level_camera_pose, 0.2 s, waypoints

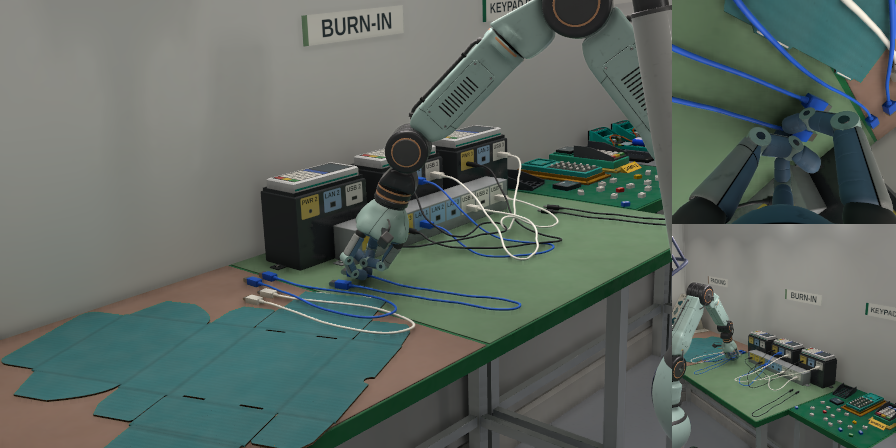R 19 532 1505, -34 94 8, -80 -33 50, 14, tips 0 28 101, 8 2 129, -8 2 129. Base. Camera 1338, -2 27 96, 100 6 0
R505633626466594508420467550014t500500500i500500500m500500500 B500500500

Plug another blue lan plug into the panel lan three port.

R506626627466594508420467550000t500500499i491499494m510500494
